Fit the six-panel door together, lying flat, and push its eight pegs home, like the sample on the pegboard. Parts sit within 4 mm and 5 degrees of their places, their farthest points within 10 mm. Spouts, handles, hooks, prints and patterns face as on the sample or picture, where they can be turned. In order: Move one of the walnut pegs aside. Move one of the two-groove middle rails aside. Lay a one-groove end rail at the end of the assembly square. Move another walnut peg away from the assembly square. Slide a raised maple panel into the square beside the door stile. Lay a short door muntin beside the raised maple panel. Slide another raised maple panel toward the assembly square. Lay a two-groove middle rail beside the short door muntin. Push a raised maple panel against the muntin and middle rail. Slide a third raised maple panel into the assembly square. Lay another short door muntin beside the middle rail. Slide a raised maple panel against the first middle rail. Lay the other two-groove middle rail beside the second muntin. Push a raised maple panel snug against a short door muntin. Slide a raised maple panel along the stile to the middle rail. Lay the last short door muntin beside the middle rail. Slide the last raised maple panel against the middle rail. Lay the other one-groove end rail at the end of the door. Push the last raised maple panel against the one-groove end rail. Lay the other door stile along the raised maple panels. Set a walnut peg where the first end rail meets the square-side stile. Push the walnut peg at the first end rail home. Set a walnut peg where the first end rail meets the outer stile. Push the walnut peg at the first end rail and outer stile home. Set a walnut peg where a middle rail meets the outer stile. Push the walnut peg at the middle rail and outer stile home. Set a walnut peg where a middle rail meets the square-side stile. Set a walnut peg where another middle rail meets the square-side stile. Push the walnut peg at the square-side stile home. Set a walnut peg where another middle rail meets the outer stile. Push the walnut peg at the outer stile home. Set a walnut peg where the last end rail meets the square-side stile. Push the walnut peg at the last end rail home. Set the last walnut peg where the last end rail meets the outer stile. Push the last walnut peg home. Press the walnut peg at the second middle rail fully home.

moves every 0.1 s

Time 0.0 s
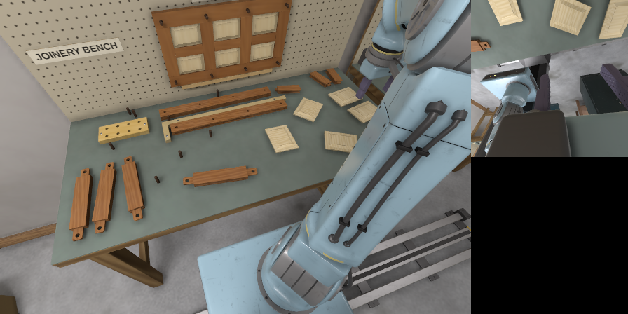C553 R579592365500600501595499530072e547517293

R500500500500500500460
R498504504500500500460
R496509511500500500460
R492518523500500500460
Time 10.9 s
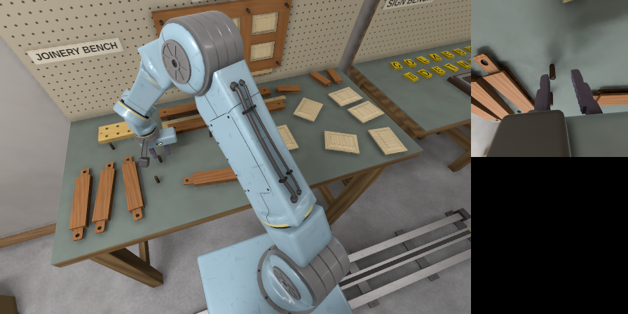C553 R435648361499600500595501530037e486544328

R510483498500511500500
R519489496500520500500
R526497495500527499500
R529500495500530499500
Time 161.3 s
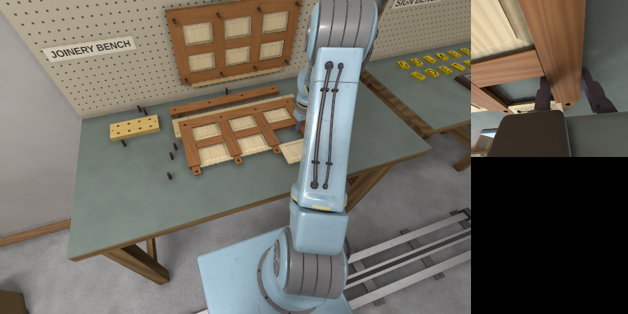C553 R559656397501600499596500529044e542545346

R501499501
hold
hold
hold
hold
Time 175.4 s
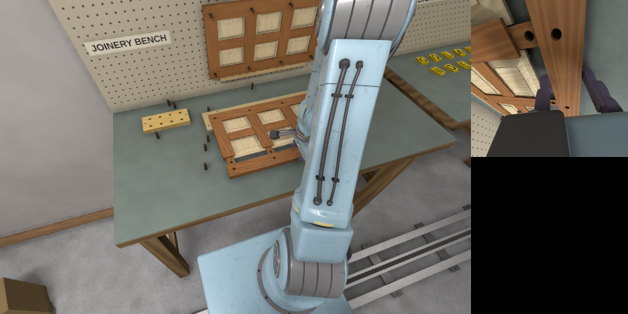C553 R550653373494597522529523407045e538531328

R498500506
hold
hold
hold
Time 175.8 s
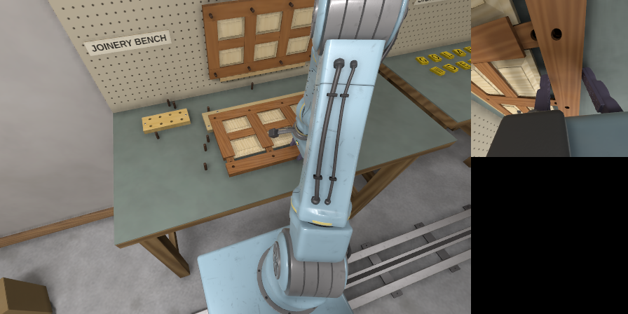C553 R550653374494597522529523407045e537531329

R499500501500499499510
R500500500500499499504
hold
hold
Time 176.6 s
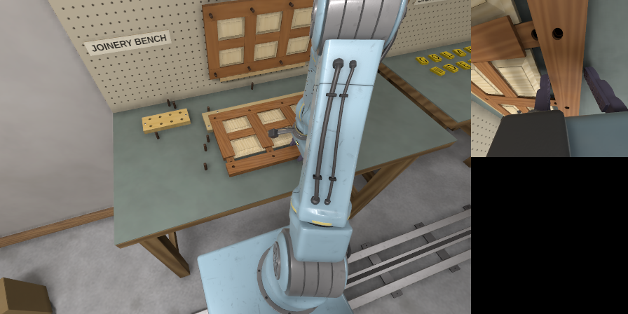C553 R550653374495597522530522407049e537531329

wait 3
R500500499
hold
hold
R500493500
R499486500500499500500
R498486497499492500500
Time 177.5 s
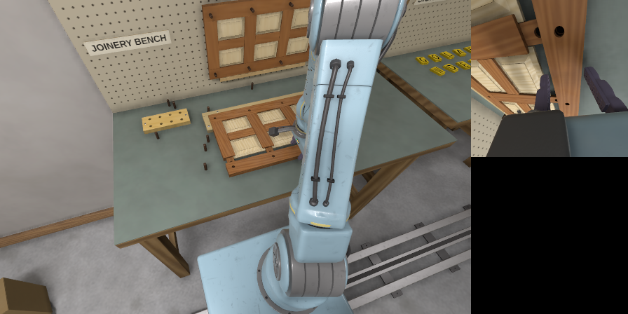C553 R550651374495597522530523407049e535529327

R498491495498484500500
R498496493497477499500
R498499490496472498500
R497500490496470497500
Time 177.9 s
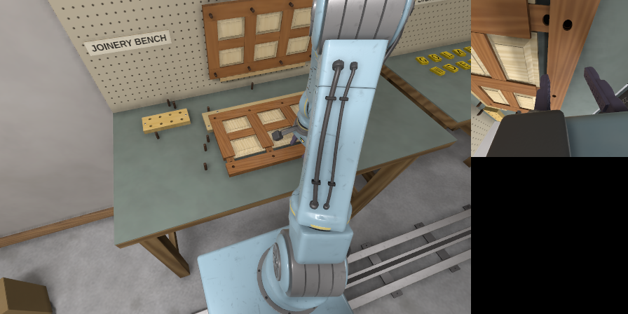C553 R549648371490598515559518421049e535528325

R497500490497470497500
R497500490497470497500
R498500490498470497500
R497500490498470496500
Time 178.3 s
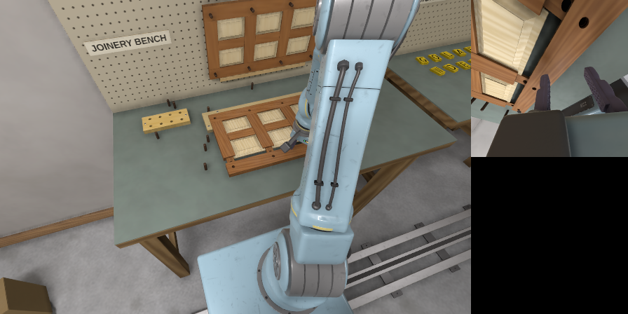C553 R547648367490599506589511456049e536528324

R498500490498471496500
R498500490499471496500
R499500490499471496500
R498500491500471496500
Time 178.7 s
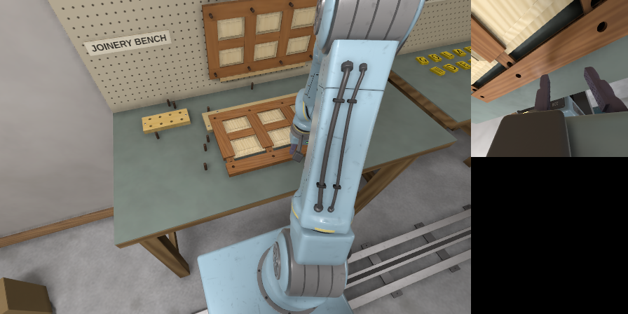C553 R547648363495600501600505493049e536527322

R497501492501473496500
R497503489500480497500
R497505489500489498500
R498504493500495499500
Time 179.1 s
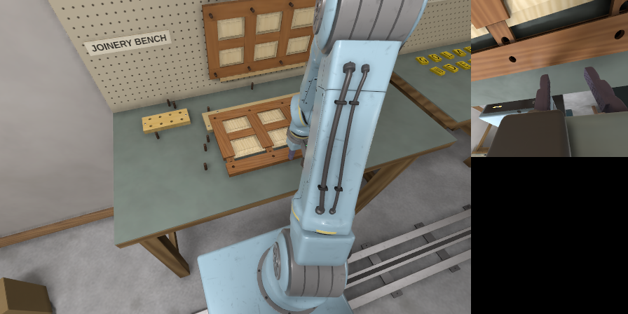C553 R545649358500600500596500529049e535526321

hold
hold
hold
R500506500
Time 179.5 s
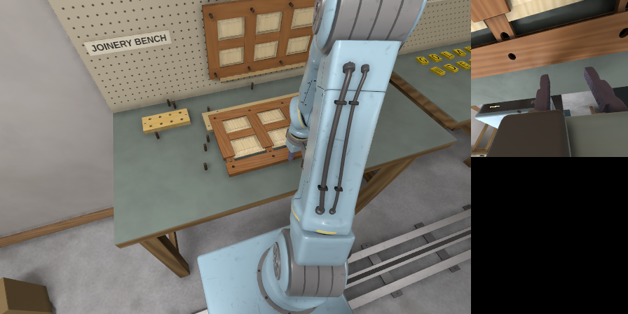C553 R545650358500600500595500531049e535526321

R500513500
R501516500
R500514501
R498508506
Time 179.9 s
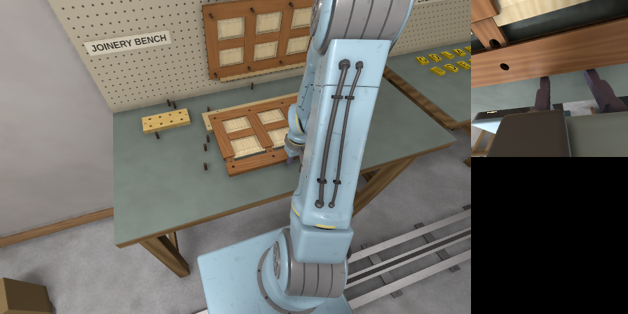C553 R545656358500600500595500531049e536529327

R496503511
R496500512
R496500511
R497500509
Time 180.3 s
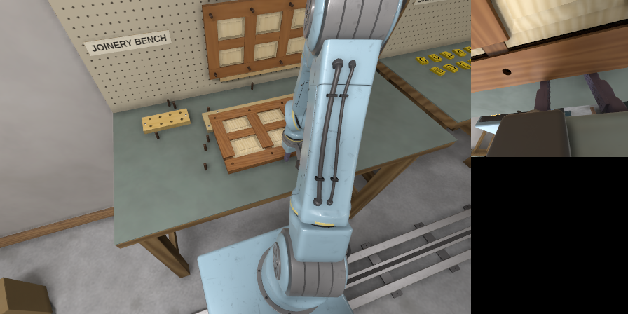C553 R543656362500600500595500530049e535531329

R498500508
R498500507
R498500506
hold
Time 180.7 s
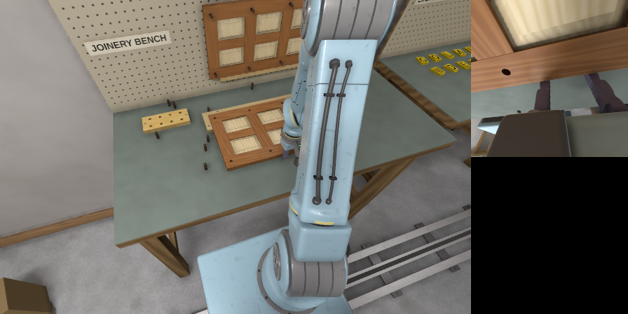C553 R543656365500600500595500530049e534532330

R499500503
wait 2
R498500505
R498500508
R497500510
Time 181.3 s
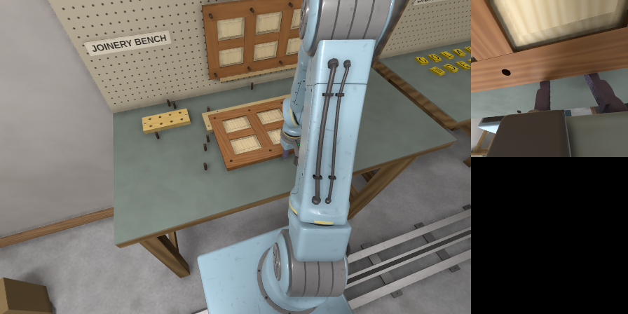C553 R543656365500600499595500530049e534532331

R496500513
R495500515
R494500517
R494500518
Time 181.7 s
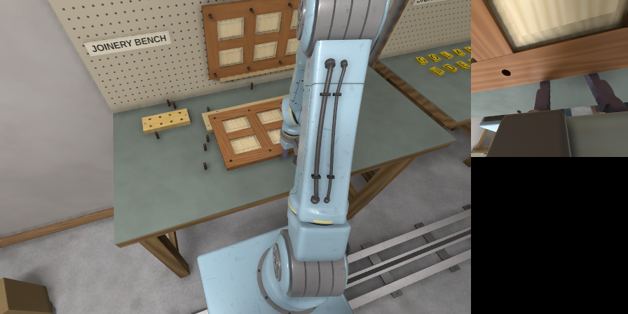C553 R542656366501600497596500530049e533532332

hold
R494500518504499501500
hold
hold
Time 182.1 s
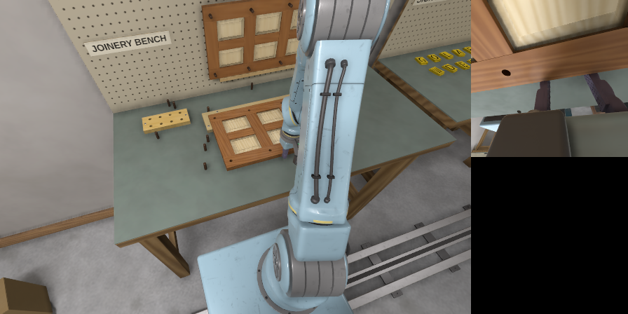C553 R542656366501600497596500529049e533532333

R496500510504499501490
R499499504504499501490
R500494499502499500490
R500487496501499500490
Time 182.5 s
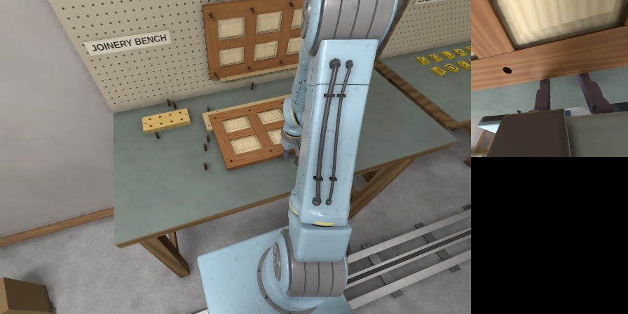C553 R543655364501600500595500530039e534531329

R500477497502500501480
R500472504502500501500
R496479518504498501500e496493488
R491490533507497502500e498502503
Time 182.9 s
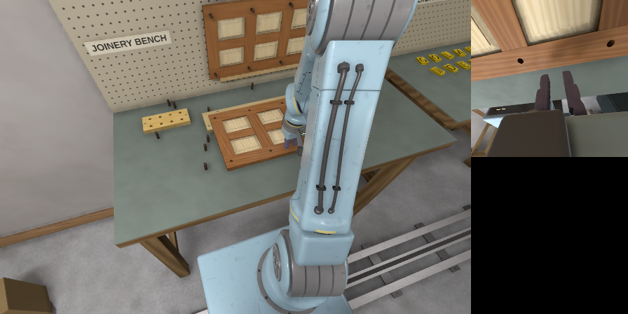C553 R542645369499600505595499532019e533526322

R488498547509496504500e503508514
R486500555511495505500
R484501559513495505500
R483501560513495505500
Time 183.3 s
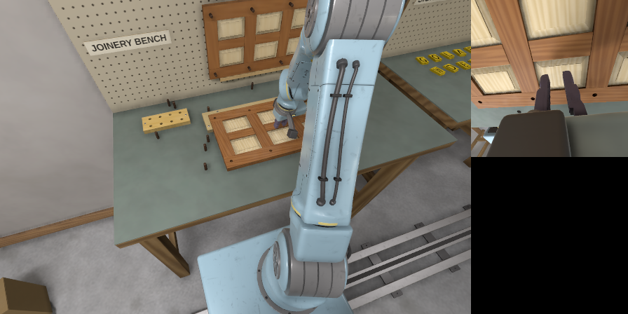C553 R536644390492598519592500538019e535531329

R484501559512495506500
R484502560513495506500
R484501559513496506500
R483501560513496507500
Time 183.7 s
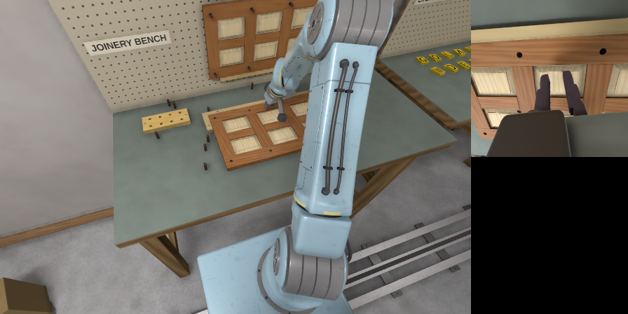C553 R528645419481591538589500546019e541540340

R483500560512495507500
R485500558512495507500
R485500555512495507500
R487501550510496506500
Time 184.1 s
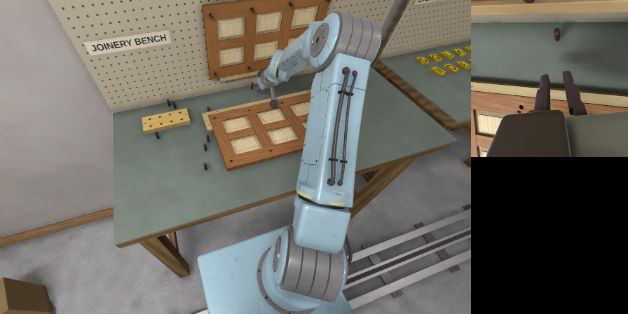C553 R522645444469581550585500552020e548554352

R489500537508497505500
R493500524506499503500
R498500512503500502500
hold
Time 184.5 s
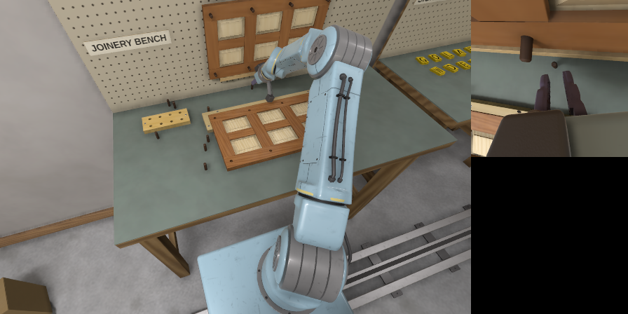C553 R519645453465576554584500554019e551562357

hold
hold
R498506504
R496512508500500499500
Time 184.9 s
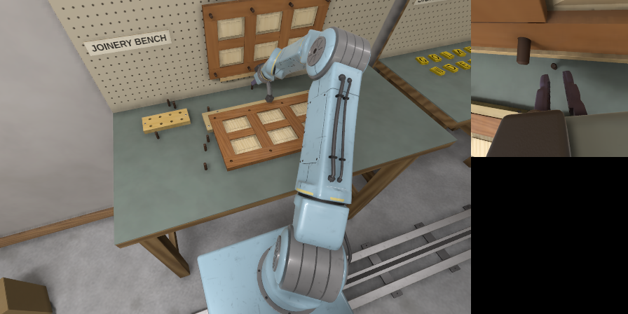C553 R519646454465576555584500554019e551563358

R495515510
R496512509
R498507506
hold
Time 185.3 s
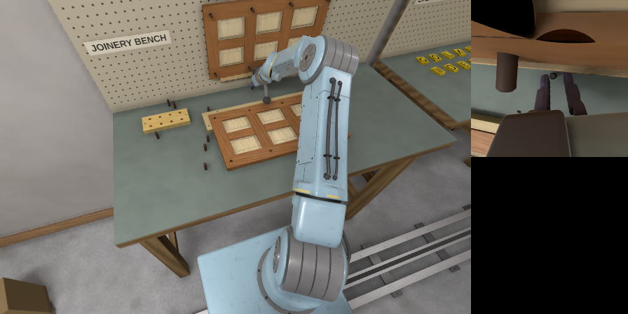C553 R517651457466576554584499554019e548569362

R501499500500500500500
R501499500
hold
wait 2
R500500500500500500480
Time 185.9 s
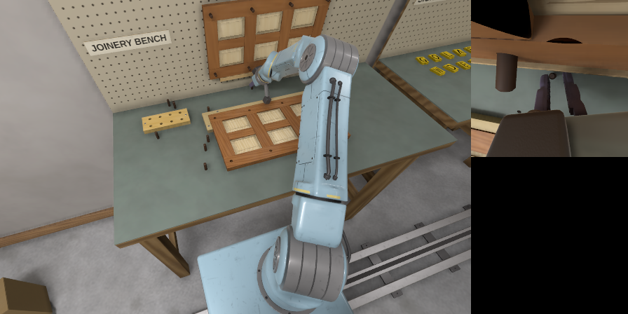C553 R518651457466576554584499554019e548569362

hold
hold
hold
hold
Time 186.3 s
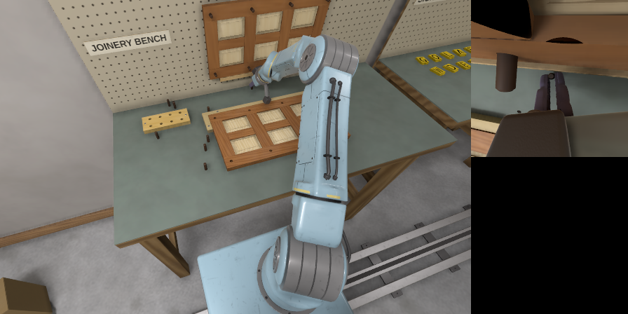C553 R518651457465576554584499554008e548569362

hold
hold
hold
R503493495
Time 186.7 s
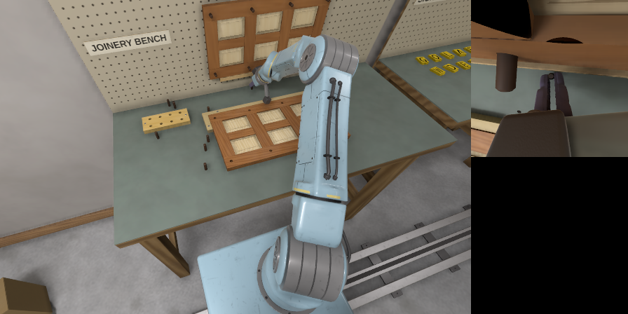C553 R518651457465576554584499554007e548569362

R506485490
R506480490
R503481493
R497485491
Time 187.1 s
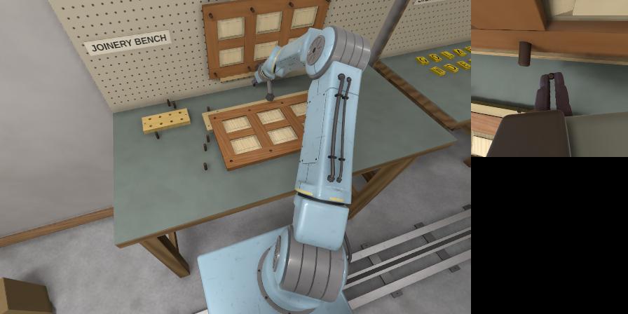C553 R520644454466576555584499554007e550562357

R490489486
R478494475
R468498463
R462499456
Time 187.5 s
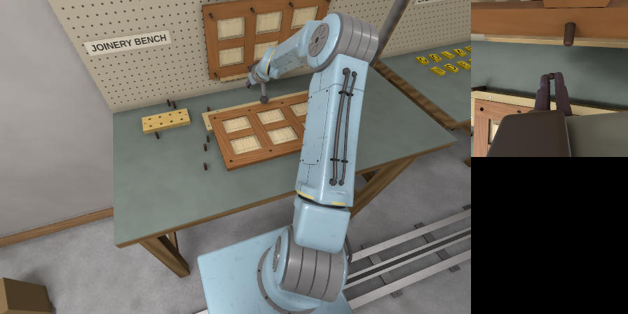C553 R511640443466576555584499554007e547553352

R459500454
R457501452
R458500452
R460500454
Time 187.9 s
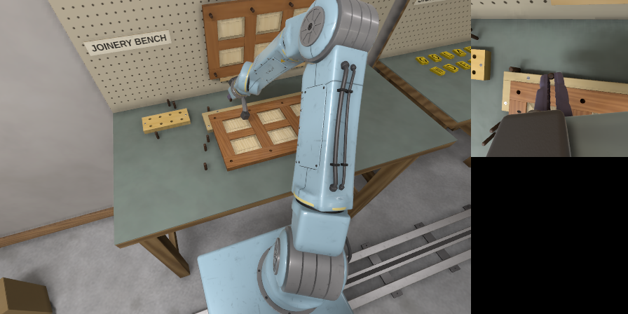C553 R492640423466576555584499554007e539544344

R464501458
R473503469
R482505480
R491504490
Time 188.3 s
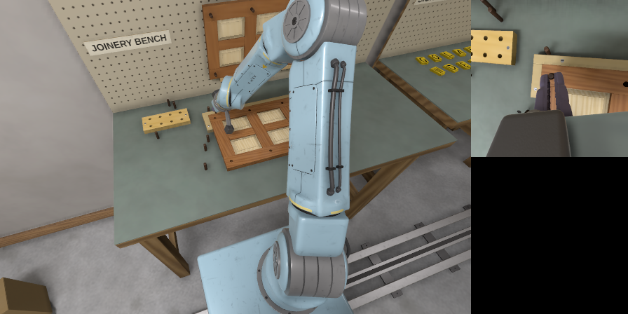C553 R481641409465576555584499554007e531540341

hold
hold
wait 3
R500501501
hold
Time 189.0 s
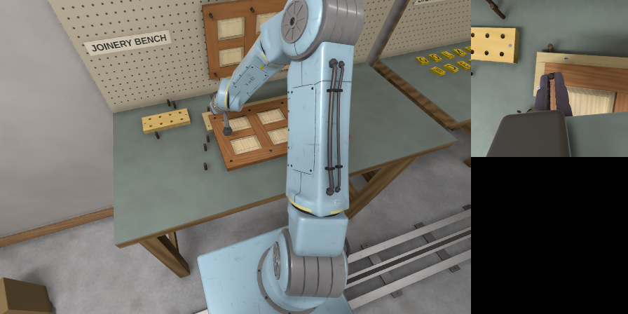C553 R479642408465576554584500554007e531540341

hold
hold
R500506500
R500512500e503508509
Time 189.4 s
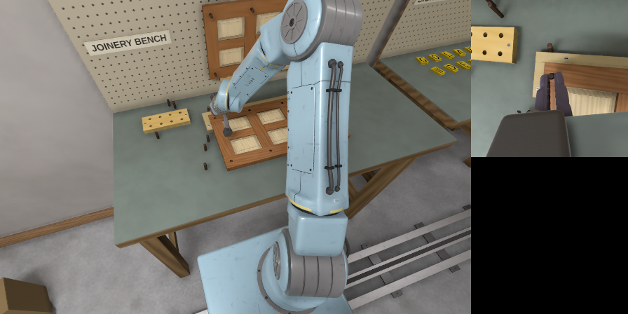C553 R479644408465576554584499554007e531540342

R500514500e504510511
R500513500e503509510
R500512500e503509509
R500514500e502510509
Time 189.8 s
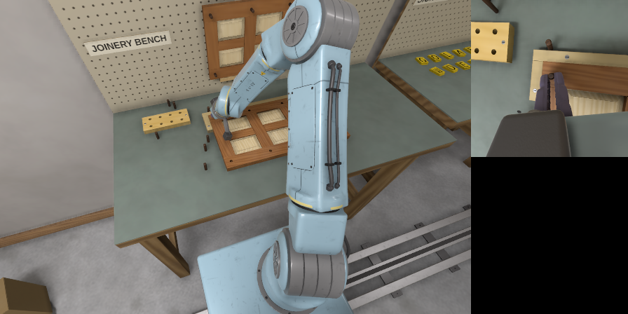C553 R479648408465575556584499554007e532544346

R500517500e501511510
R501519499e500511510
R501518499e499510508
Re498507506
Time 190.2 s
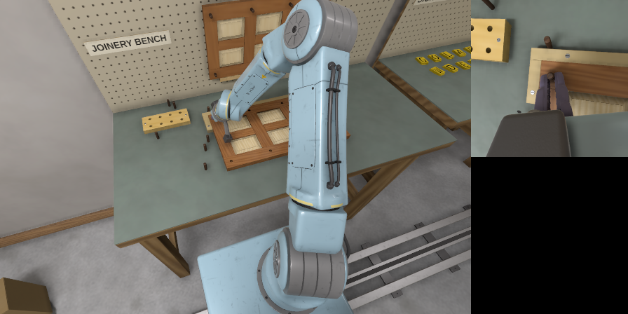C553 R479650409465575556584499554008e534547348

hold
hold
R500505499497500499512
R500501500
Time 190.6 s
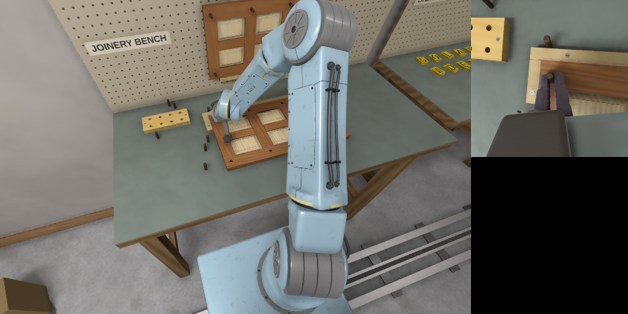C553 R479651408465576555584499554011e533547348

R499500500
hold
R500499500
hold
hold
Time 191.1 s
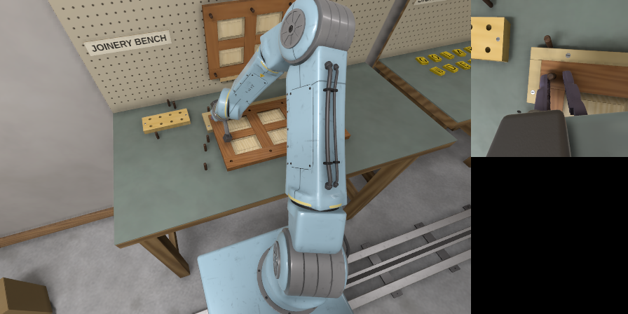C553 R479650408465577554584499554020e532546347

hold
R500487500
R499477500499500499500
R500482500496500497500
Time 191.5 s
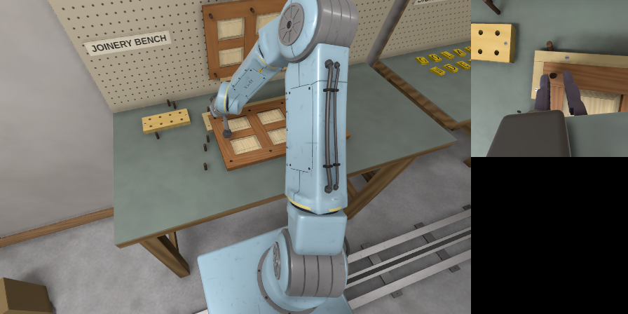C553 R479644408466578553584499554020e530542343

R500493502492500494500
R501497503490500493500
R501497503489500493500
R502499504488500492500
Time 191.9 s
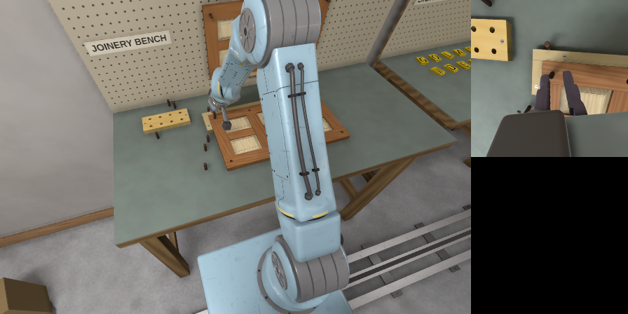C553 R479643409473586542584500554020e514539337

R501500505487500491500
R502502503489500492500
R503509501494501496500
R502514500
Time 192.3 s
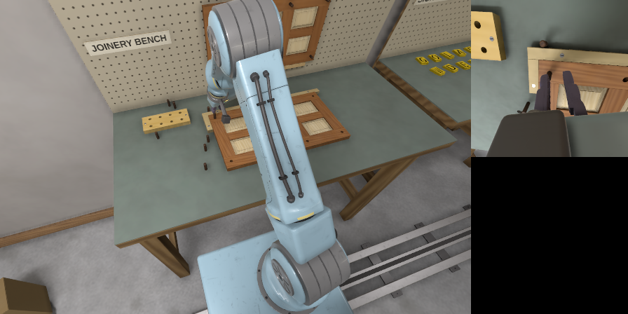C553 R480645410482594529584500554020e502542336

R501513500
R500515499
R500519499
R500523499
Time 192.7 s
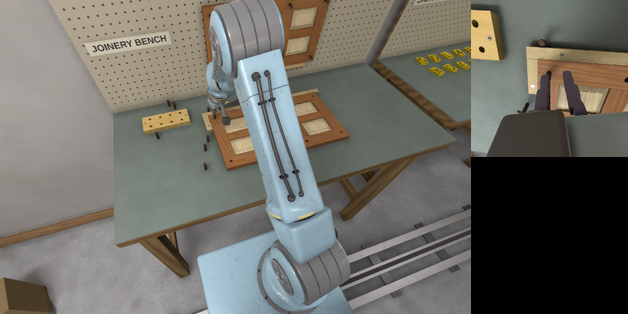C553 R480645411481594530584499554020e502543338

R499525501
R500520501
hold
hold
R498520499
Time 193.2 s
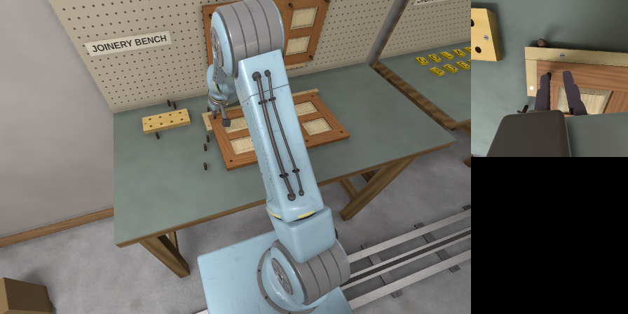C553 R480647411481593530584500554020e503543339

R496521498
R498521497
R500521496
R502521497
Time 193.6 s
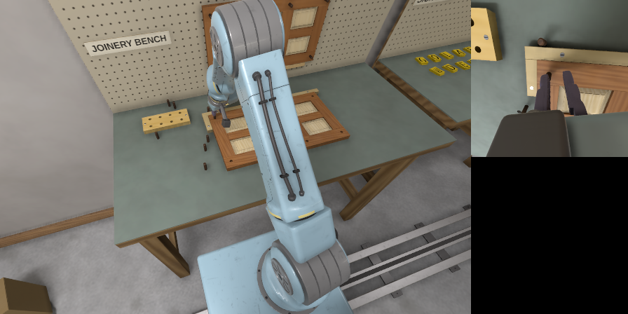C553 R480647410481593531584499554020e503543338

R504521499
R504521502
R503521504
R500521505
